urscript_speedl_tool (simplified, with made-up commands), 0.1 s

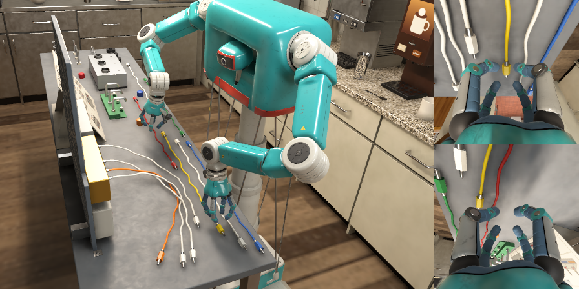R -214 798 1425, -16 97 17, -99 -17 2, 38, tips 0 -25 123, 25 0 123, 0 26 123, -25 0 123. L 59 831 936, 10 97 -22, 37 17 91, 37, tips 0 25 123, 26 0 123, 0 -25 123, -26 0 123. Base. Camera 881, 3 52 85, 100 -6 0

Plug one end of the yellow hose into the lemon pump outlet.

right: speedl(in_tool([-0.084, -0.080, 0.015, 0.11, -0.12, 0.67]), a=5)
right: rq_move(178)
right: set_thumb([0.000, 0.000, 0.000])
right: set_index([0.000, 0.000, 0.000])
right: set_middle([0.000, 0.000, 0.000])
right: set_ring([0.000, 0.000, 0.000])
left: speedl(in_tool([-0.001, -0.002, -0.017, 0.00, 0.00, 0.00]), a=5)
left: rq_move(181)
left: set_thumb([0.000, 0.000, 0.000])
left: set_index([0.000, 0.000, 0.000])
left: set_middle([0.000, 0.000, 0.000])
left: set_ring([0.000, 0.000, 0.000])
set_base([0.000, 0.000, 0.00])
